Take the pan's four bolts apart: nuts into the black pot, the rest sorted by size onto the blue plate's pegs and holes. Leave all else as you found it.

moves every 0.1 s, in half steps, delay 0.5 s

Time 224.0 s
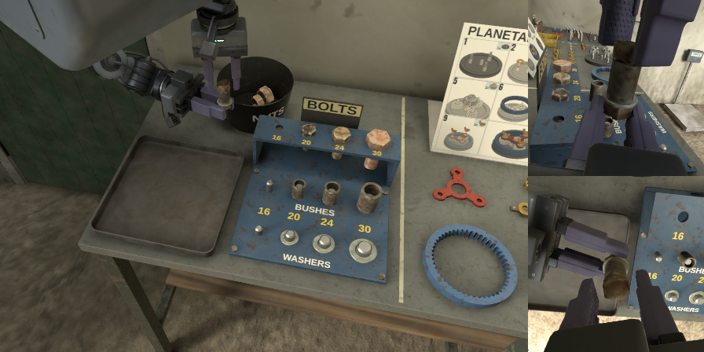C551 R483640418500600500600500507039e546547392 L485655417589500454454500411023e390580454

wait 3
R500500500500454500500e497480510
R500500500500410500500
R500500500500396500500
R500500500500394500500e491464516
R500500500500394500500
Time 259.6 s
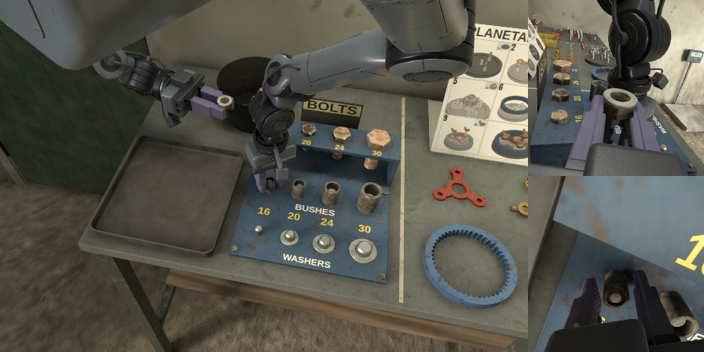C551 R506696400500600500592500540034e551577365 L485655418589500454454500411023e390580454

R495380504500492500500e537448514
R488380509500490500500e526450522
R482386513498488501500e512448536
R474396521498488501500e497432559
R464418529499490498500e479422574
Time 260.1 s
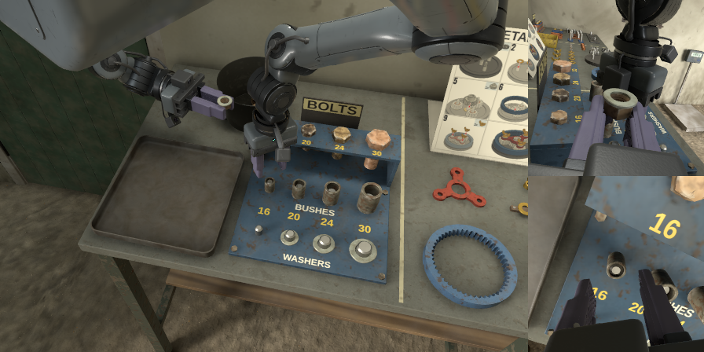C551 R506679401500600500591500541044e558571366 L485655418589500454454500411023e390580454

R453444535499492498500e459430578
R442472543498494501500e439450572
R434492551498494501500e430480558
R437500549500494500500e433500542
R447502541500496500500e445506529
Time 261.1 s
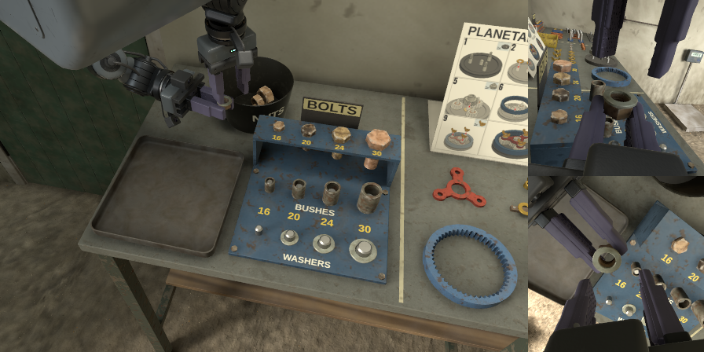C551 R485644417500600500584500555044e549545391 L485655418589500454454500411023e390580454

R501514497
R501528497
R501530497
R500524500
R500514500
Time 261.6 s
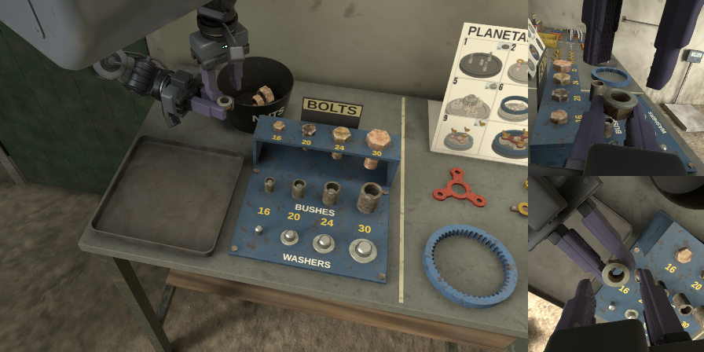C551 R483644419500600500584500555044e544545393 L485655418589500454454500411023e390580454

hold
hold
R500500500500500500460
R500500500500500500460
R500500500500500500460
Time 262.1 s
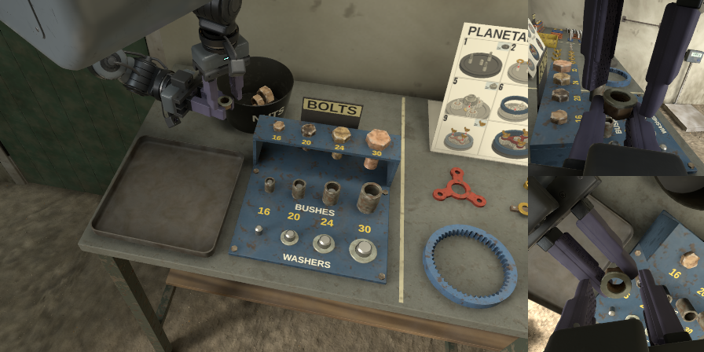C551 R483650418500600500584500555044e544549392 L485655418589500454454500411023e390580454

hold
R500500500500500500465
hold
hold
hold
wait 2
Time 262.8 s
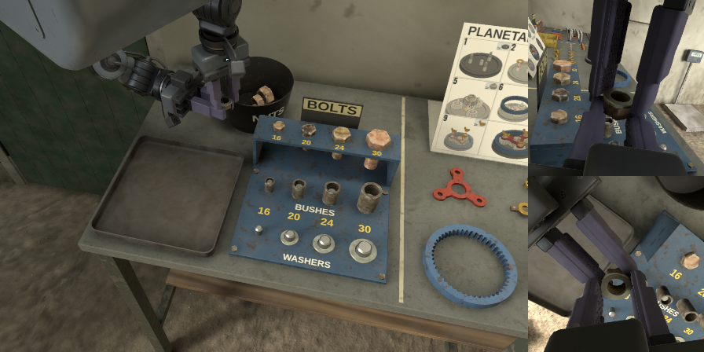C551 R483650418500600500584500555029e543549392 L485655418589500454454500411023e390580454

R500476500
R502454495
R510462477
R518484452
R529508423
R537524400e554514461 L501500504500500504500
R539538393e553522452 L509506524497498525500
R538548398e549530447 L514512548492496548500
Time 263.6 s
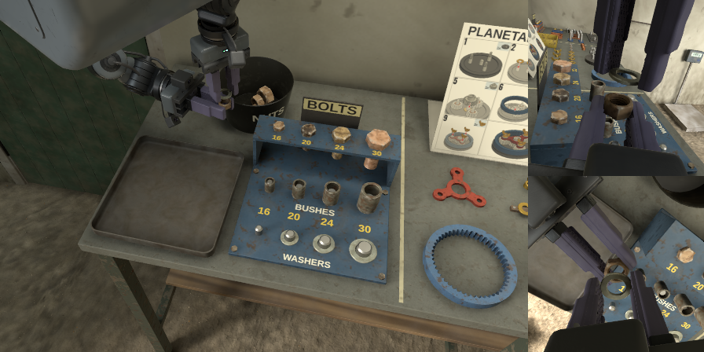C551 R483644417500600500583500555029e545546392 L485655418589500454454500411023e390580454

R534562408e539538445 L512514555491494561500
R529574418e529542446 L509516548492492563500
R523588431e524562429 L507516542494488562500
R521598447e520582405 L505516541494484564500
R515608460e506584402 L504516539496480563500
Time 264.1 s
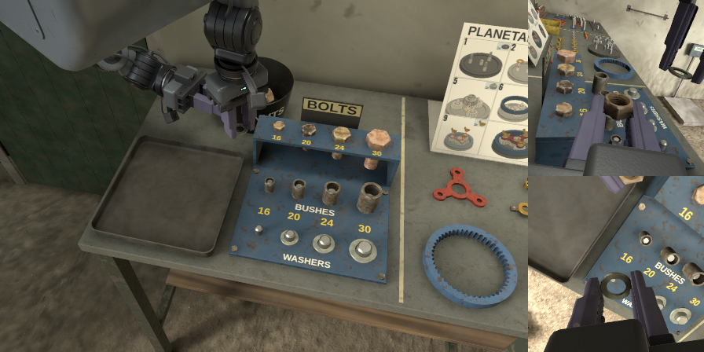C551 R492649393500600500584500555029e557549384 L486656421589511455456492411023e389577457

R510610475e488574417 L505516541497476561500
R506594487e481556443 L503516542501472559500
R502570495 L503514542503472559500
R501536502 L503514542505470558500
L502514544509466557500
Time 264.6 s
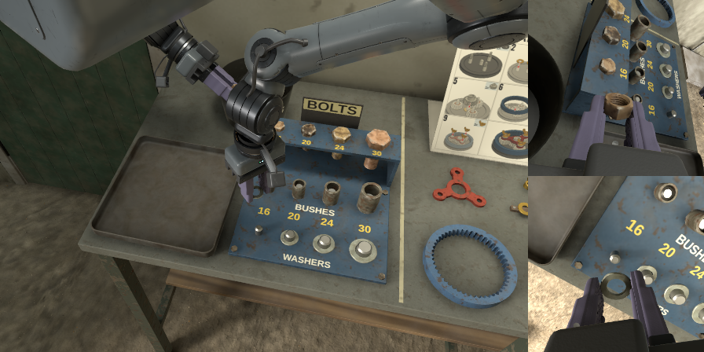C551 R499673374500600499584500555029e565565365 L488660434573557463480465408023e388563469

L502516546512464553500e590506513
L504516550515464552500
R500500500 L505514554516466549500
L506514549516470541500
L503510531511482524500
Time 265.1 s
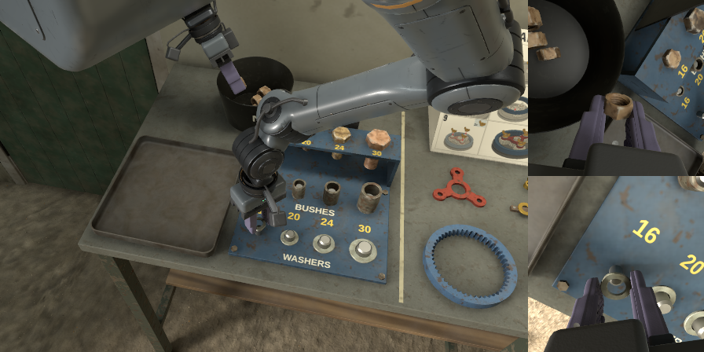C551 R500692372500600500584500555029e561578352 L489664445539590480526468409023e399560475

hold
R498500501 L497502499501498502500
hold
hold
hold
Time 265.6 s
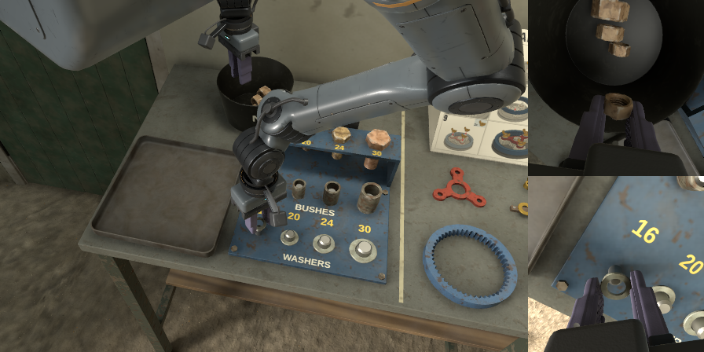C551 R500692372500600500584500555029e561578352 L490668459502600499560498420023e424562476

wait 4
R500510500 L500532500
R499518498 L500564500
R499520496 L499582498
R500520500e491514486 L500586500e525532471
R501524502e490518478 L501586502
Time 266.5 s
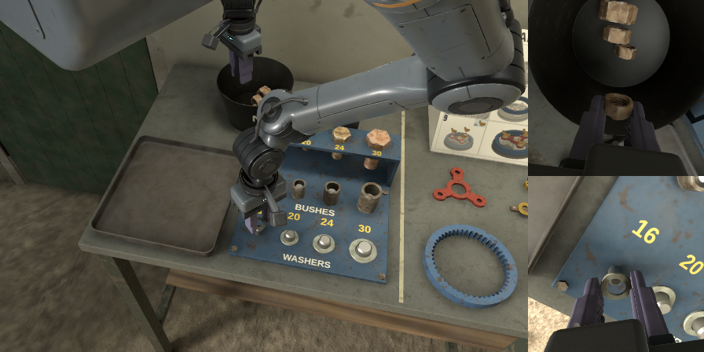C551 R500692372500600500584500555029e561577352 L490668459500600500561500421023e427563475

R500528500e488516485 L503580501
R499518503 L498564501
R498506501500500500512 L498544501500500500512
L500524500
hold
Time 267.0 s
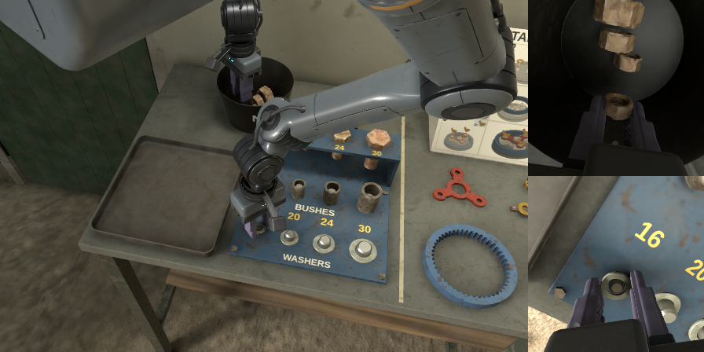C551 R500696372500600500583500555029e559580351 L490685459500600500561500421023e431570470

hold
hold
hold
hold
R500500500
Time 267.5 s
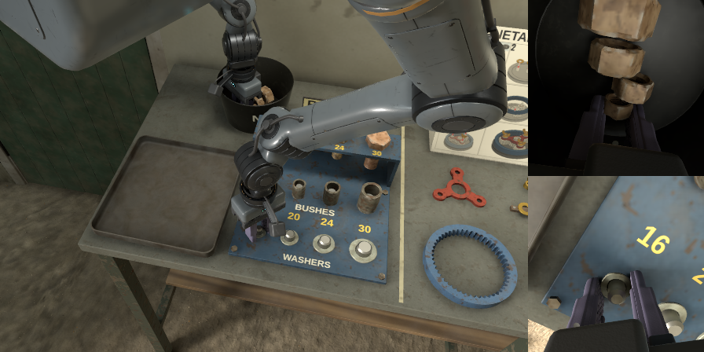C551 R500700372500600500584500555029e557582349 L490700459500600500561500421023e438577462

hold
hold
hold
R500464500 L500466500
R500424500500500500540 L500430500
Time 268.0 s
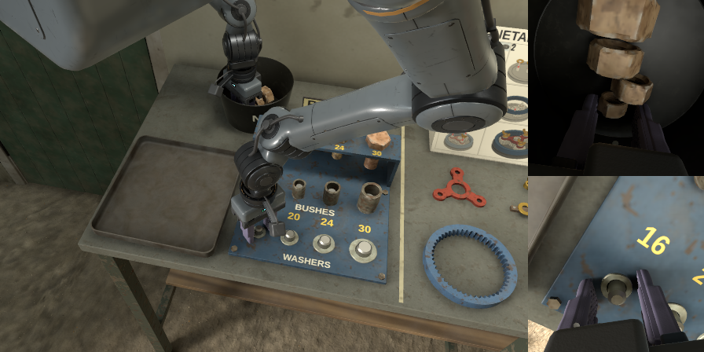C551 R500700372500600500584500555041e557582349 L490700459500600500561500421035e437577462

R501400504500500500540e541468495 L502404506
R501392502500500500540e537466501 L500392500500500500540e466450547
R500404500500500500540e529472502 L500386500500500500540e471448543
R502426499500500500540 L500390500500500500540e475454535
R502460499499500498539 L500410500500500500540e484464525
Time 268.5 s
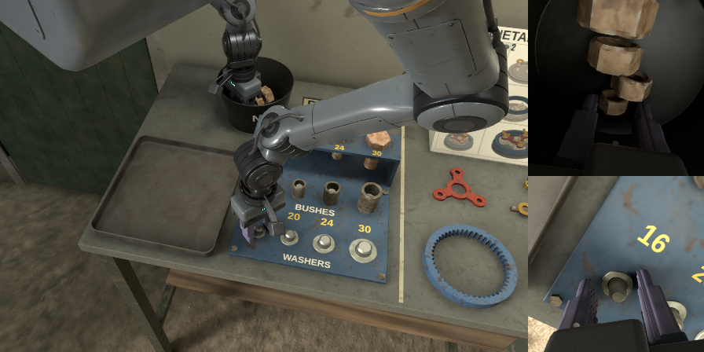C551 R500697371500600500583500555041e559581349 L490697458500600500561500421035e436575464

R500488500 L500434500498500501540
L497464499499500503536
hold
L502500499
hold
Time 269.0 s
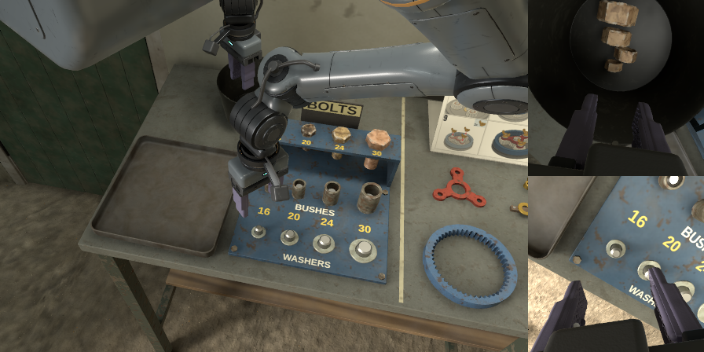C551 R500671372500600500583500555070e568573348 L490668459501600500561500421043e427563475

hold
hold
hold
hold
hold
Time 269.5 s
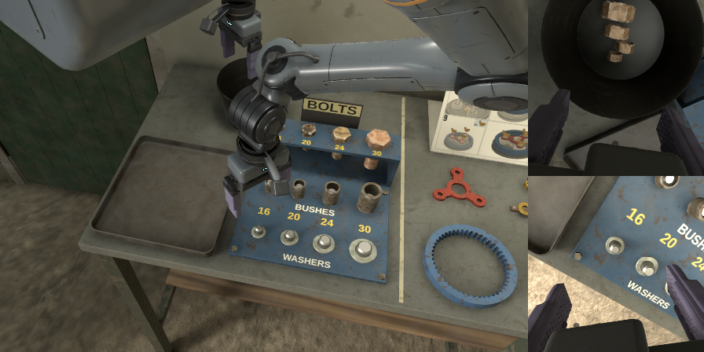C551 R500670372500600500583500555094e567573349 L490659459500600500561500421093e426559478

hold
hold
hold
hold
hold
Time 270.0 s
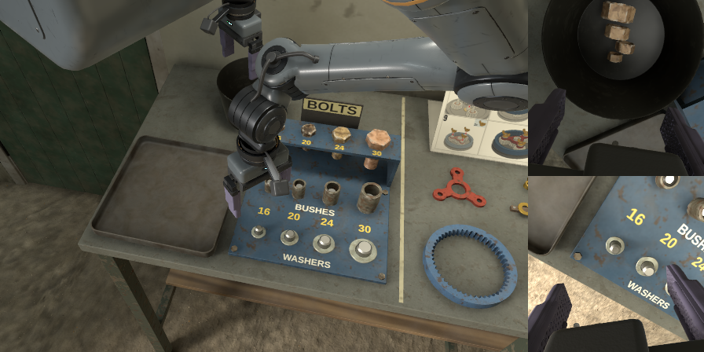C551 R500670372500600500583500555094e567573349 L490659459500600500561500421094e426559478

hold
hold
hold
hold
hold
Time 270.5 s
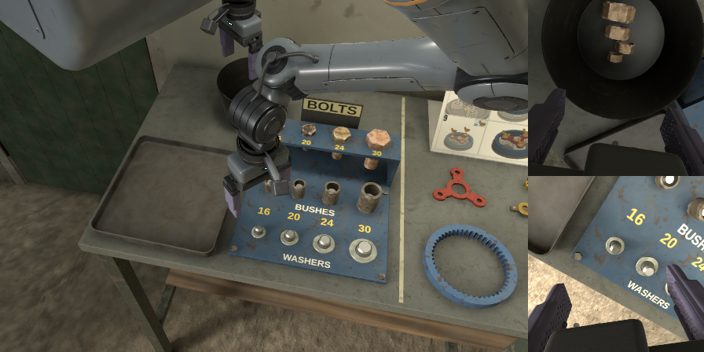C551 R500670372500600500583500555094e567573349 L490659459500600500561500421094e426559478

done
